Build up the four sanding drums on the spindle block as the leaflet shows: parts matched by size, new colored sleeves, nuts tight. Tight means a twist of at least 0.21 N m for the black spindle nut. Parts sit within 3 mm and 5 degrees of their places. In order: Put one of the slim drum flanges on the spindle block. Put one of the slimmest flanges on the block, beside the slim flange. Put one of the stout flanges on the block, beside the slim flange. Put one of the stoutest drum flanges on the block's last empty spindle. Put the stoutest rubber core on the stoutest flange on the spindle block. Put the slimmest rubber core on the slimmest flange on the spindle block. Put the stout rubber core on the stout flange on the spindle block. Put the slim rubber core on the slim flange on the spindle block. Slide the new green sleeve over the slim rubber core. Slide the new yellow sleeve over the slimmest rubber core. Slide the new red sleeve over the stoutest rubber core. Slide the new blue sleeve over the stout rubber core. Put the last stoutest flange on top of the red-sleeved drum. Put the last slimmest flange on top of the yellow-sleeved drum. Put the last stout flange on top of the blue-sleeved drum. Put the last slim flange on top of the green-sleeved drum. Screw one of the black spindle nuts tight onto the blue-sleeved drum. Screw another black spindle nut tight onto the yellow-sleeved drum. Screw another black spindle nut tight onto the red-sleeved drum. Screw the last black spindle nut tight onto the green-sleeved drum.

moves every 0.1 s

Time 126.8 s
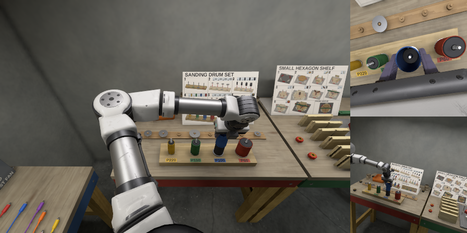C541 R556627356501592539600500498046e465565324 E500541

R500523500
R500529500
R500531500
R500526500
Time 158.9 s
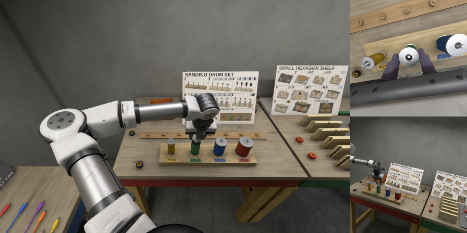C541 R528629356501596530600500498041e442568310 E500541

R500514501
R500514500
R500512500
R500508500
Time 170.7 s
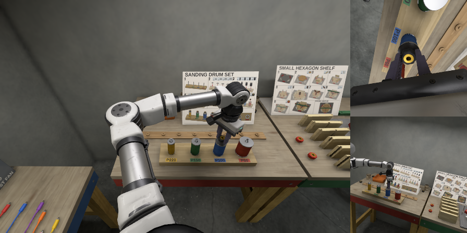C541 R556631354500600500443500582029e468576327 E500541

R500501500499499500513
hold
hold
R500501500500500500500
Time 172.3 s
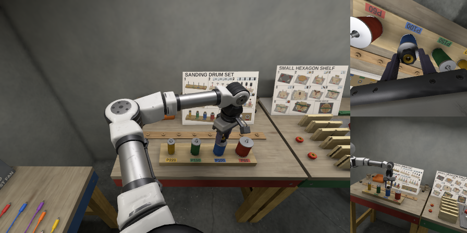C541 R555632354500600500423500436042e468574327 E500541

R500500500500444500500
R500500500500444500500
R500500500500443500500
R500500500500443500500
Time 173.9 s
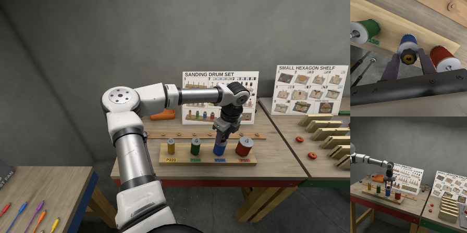C541 R556631354500600500583500556042e469563326 E500541

R500500500500443500500
R500500500500443500500
R500500500500455500500
R500500500500476500500
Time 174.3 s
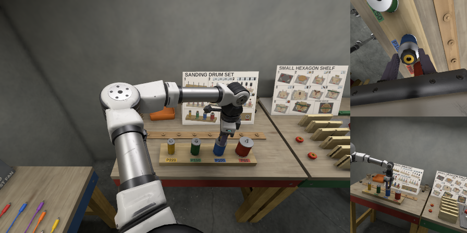C541 R555631354500600500524500597042e470560325 E500541

hold
R500500500
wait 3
R500500500500500500460
R500500500500500500460
R500500500500500500460
hold
hold
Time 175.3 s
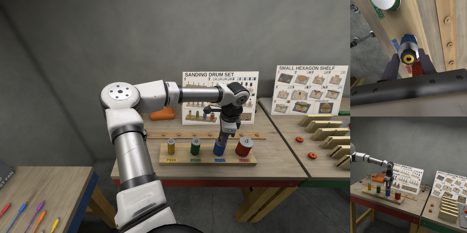C541 R556631354500600500517500598042e470560325 E500541

hold
hold
R500500500500500500462
hold
hold
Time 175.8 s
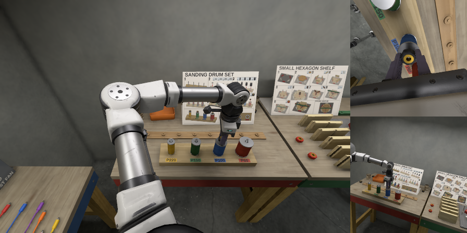C541 R556631354500600500517500598029e470560325 E500541

R500500500500512500500
R500500500500533500500
R500500500500549500500
R500500500500556500500
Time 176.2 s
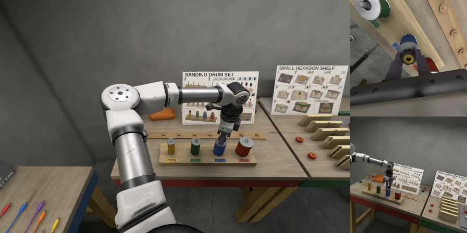C541 R556631354500600500544500590029e469562326 E500541

R500500500500557500500
R500500500500557500500
R500500500500557500500
R500500500500557500500
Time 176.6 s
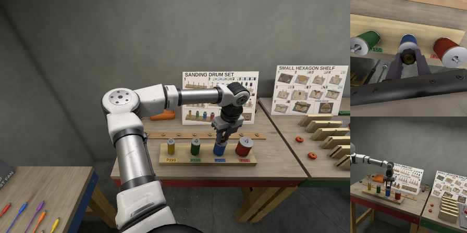C541 R556631354500600500597500523029e469565326 E500541

R500500500500557500500
R500500500499557500500e500511502
R500500500499557500500
R500500500499556500500
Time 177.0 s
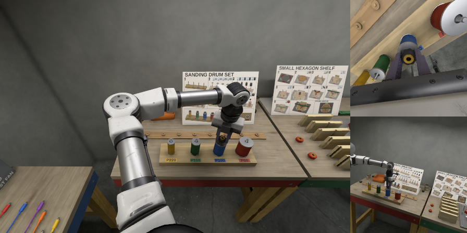C541 R556632354500600500585500447029e469569327 E500541

R500500500500556500500
R500500500499557500500
R500500500499557500500
R500500500499557500500
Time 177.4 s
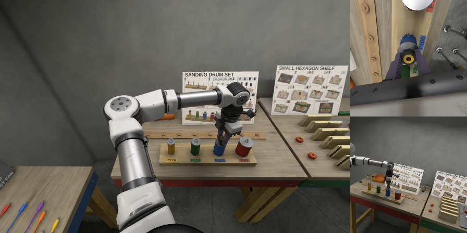C541 R556632354500600500533500405029e469571327 E500541

R500499500499557500500
R500499500499557500500
R500499500499557500500
R499499500499557500500
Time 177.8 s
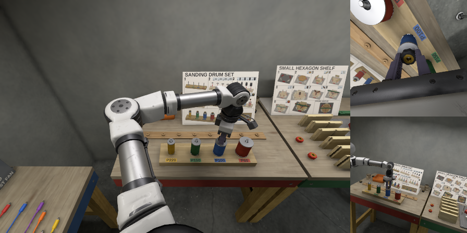C541 R556632354500600501456500410029e468573327 E500541

R500499500499557500500
R500499500499557500500
R500499500499557500500
R500499500499557500500
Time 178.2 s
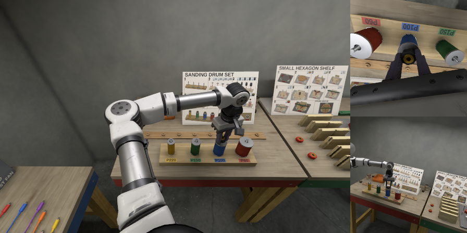C541 R556632354500600501403500477029e468575327 E500541

R500499500499557500500
R500499500499557500500
R500499500499556500500
R500499500499556500500
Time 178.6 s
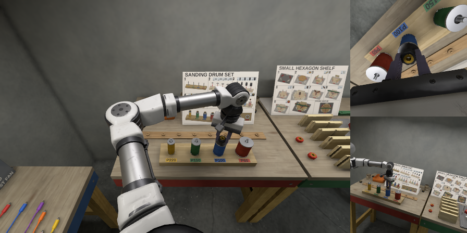C541 R556632354500600500410500544029e468576327 E500541

R500499500500545500500
R500499500500525500500
hold
hold
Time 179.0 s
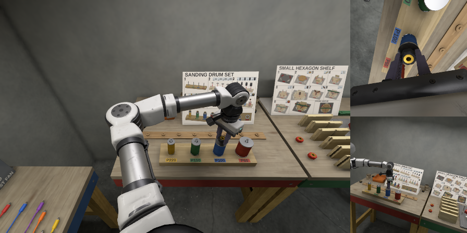C541 R556632354500600500443500582029e468577327 E500541

hold
hold
hold
R500498500
hold
hold
R500498500500500500513
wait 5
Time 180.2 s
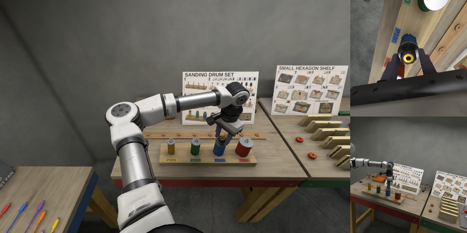C541 R556631354500600500443500582042e468576327 E500541

R500500500500488501500
R500500500500467501500e500500500
R500500499500451500500
R500501499500444500500
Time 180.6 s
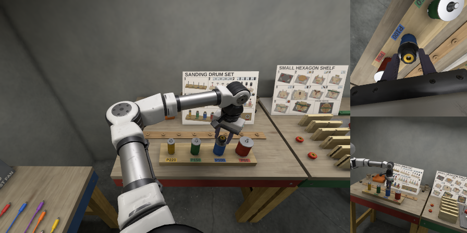C541 R556631354500600500417500555042e468576327 E500541

R500500500500443500500
R500500500500443500500
R500500500500444500500e500498500
R500500500500443500500
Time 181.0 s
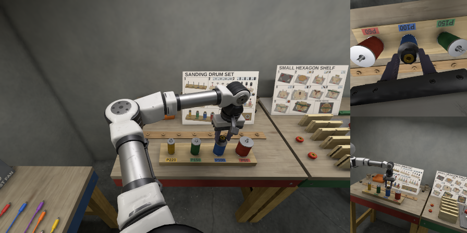C541 R556631354500600500402500480042e469574327 E500541

R500500500500443500500
R500500500500443500500
R500500500500443500500
R500500500500443500500e501498500
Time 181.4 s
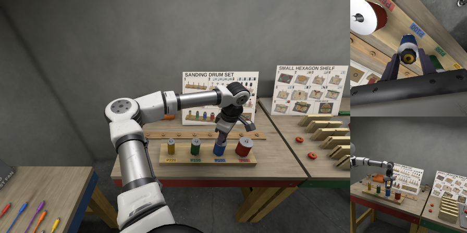C541 R556631354500600500445500417042e469573327 E500541

R500500500500444500500
R500500500500444500500
R500500500500443500500
R500500500500443500500
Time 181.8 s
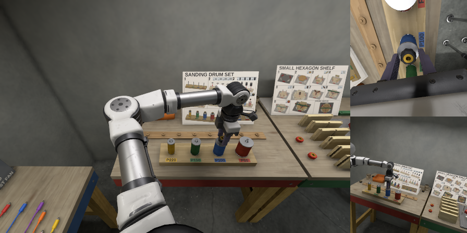C541 R556631354500600500520500402042e469571327 E500541

R500500500500443500500
R500500500500443501500e501497500
R500500500500443501500
R500500500500443500500
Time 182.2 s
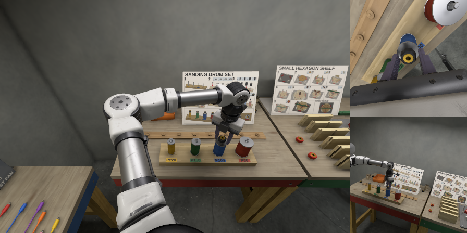C541 R556631354500600500578500437042e469569327 E500541

R500500500501443500500
R500500500500444500500
R500500500500444501500
R500500500500443501500
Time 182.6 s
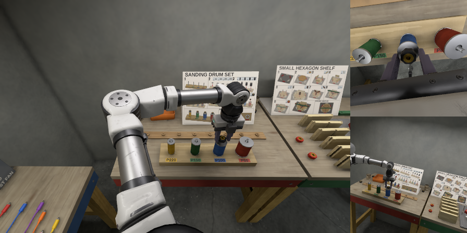C541 R556631354500600500598500519042e469565326 E500541

R500500500500443500500e501493499
R500500500500443500500
R500499500500443500500
R500500500500443501500
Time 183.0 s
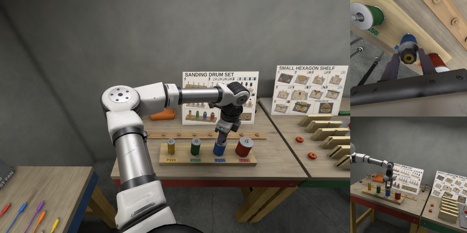C541 R556631354500600500555500583042e470562326 E500541

R500500500500455501500
R500500500500476500500
hold
hold
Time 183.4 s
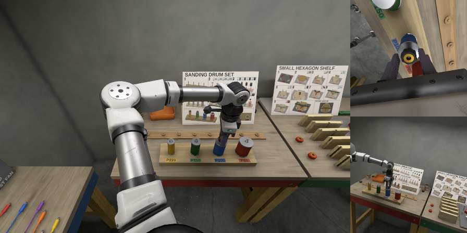C541 R556631354500600500517500599042e470559325 E500541

hold
hold
hold
R500501500
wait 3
R500500500500500500460
R500500500500500500460
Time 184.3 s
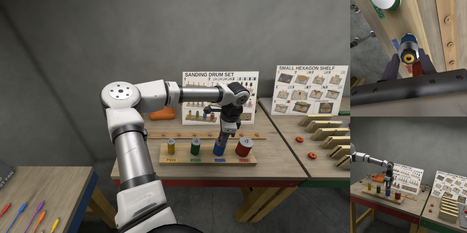C541 R556631354500600500518500598042e470560325 E500541

R500500500500500500460
hold
hold
R500500499500500500471
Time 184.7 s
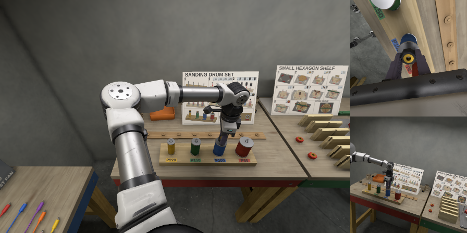C541 R556631354500600500518500598029e470560325 E500541

hold
hold
R500500499500512500500
R500500499500532500500e499510502
R500500499500549500500
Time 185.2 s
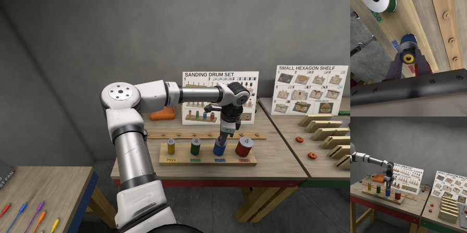C541 R556631354500600500535500594029e470561325 E500541

R500500499500556500500
R500500500500558500500
R500500500500558500500
R500500500500558500500
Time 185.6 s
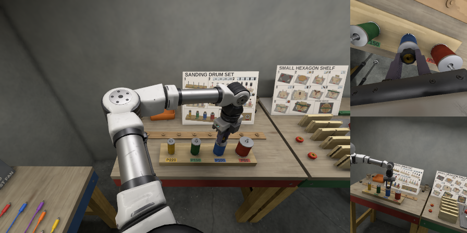C541 R556631354500600500586500551029e469565326 E500541

R500500500500557499500
R500500500500557499500
R500499500500557500500
R500499500499557500500
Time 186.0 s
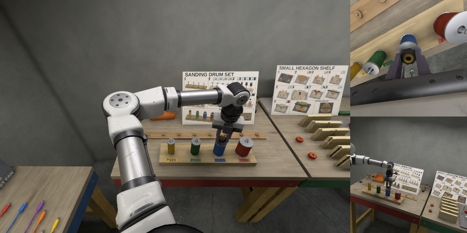C541 R556631354500600500594501465029e469567327 E500541

R500499500499557499500
R500499500499557500500
R500499500499557500500
R500499500499556499500
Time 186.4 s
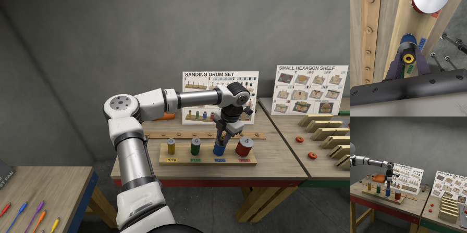C541 R555632354500600500541501409029e469570327 E500541

R500499500499556500500
R501499499499557500500
R501499499499557500500
R500499499499557500500
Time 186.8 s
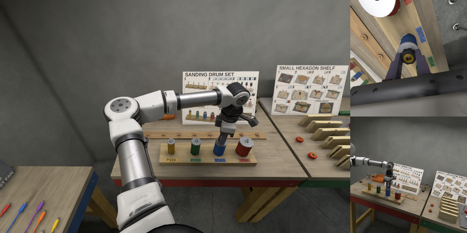C541 R556632354500600501465501406029e469572327 E500541

R500499499499557500500
R500499499499557500500
R500499499499557500500
R500499499499557500500
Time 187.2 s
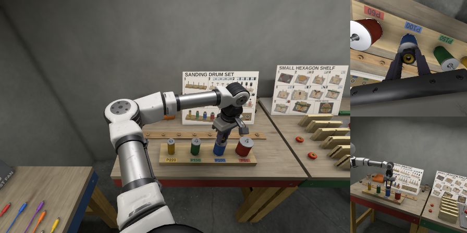C541 R556632354500600501414501449029e468574327 E500541

R500499499499557500500
R500499499499557500500
R500499499499557501500
R500499499499557501500
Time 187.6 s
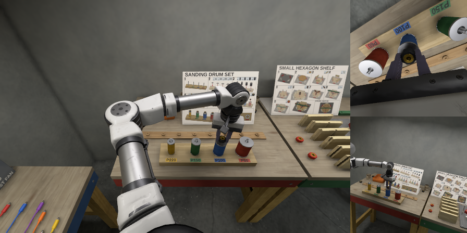C541 R556632354501600501403500525029e468575327 E500541

R500499499499557501500
R500499499499545501500
R499499499499524501500
hold
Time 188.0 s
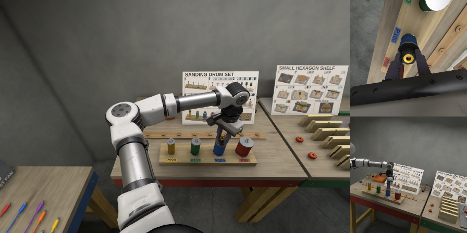C541 R556632354500600500442500582029e468576327 E500541

R499499499500501500500
hold
hold
R500499499500499500513
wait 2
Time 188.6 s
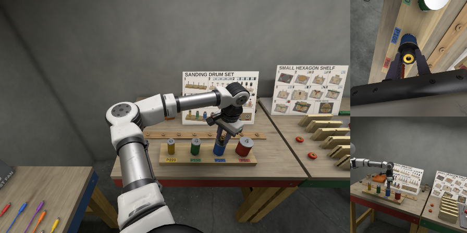C541 R556632354500600500443500582029e468576327 E500541

hold
R499499500
hold
R500500500500497500500
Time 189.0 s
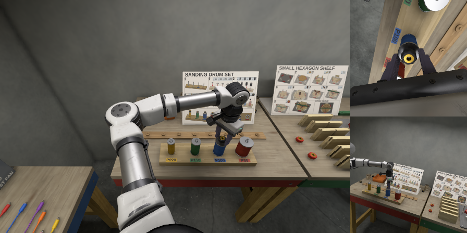C541 R555631354500600500443500582042e468576327 E500541

R500500500500479500500e502503501
R500500500500458501500
R500500500500445500500
R500500500500443500500
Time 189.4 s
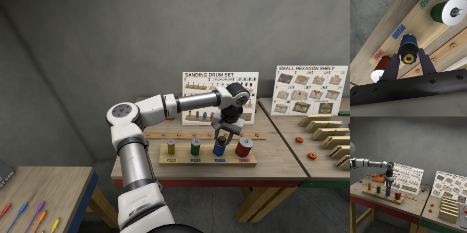C541 R556632354500600500412500547042e468577327 E500541

R500500500500443500500
R500500500500443500500
R500500500500443500500
R500500500500444500500
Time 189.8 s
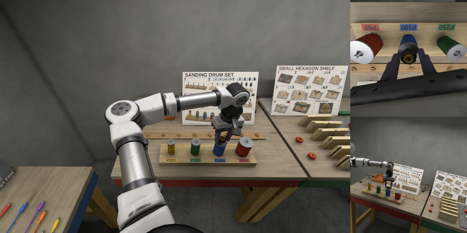C541 R556632354500600500404500470042e468575327 E500541

R500500500500444500500
R500500500500443500500e501498500
R500500500500443500500
R500500500500443500500
